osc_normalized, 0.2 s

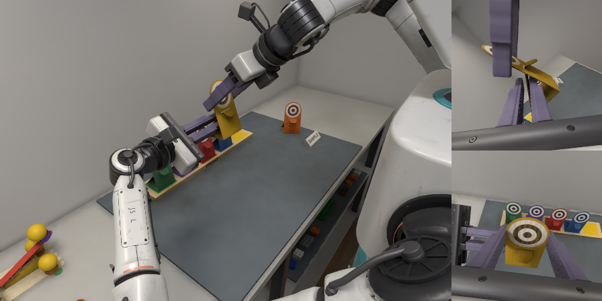R 518 -39 1151, 70 -1 -71, -1 -100 0, 67. L 520 -31 1101, 0 -100 1, -84 0 -54, 11. Base. Camera 102 443 1412, 54 -65 -53, -77 -64 -1

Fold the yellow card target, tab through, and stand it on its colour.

[0.000, 0.000, 0.000, 0.000, 0.000, 0.000, 0.05, -0.003, 0.000, 0.002, 0.000, 0.000, 0.000, 0.82, 0.000, 0.000, 0.000]
